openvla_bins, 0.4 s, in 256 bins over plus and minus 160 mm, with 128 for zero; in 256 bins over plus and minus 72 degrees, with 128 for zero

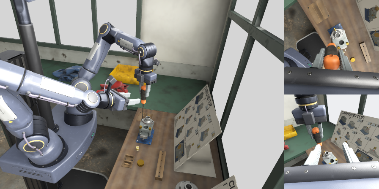R -43 16 855, 67 -4 74, 69 39 -61, 54. L 11 -9 1014, -5 86 50, 70 39 -60, 33. Base. Camera 757, 5 -86 -50

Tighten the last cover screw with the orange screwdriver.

128 128 128 128 128 128 126 125 128 128 133 49 83 0 128 128 128
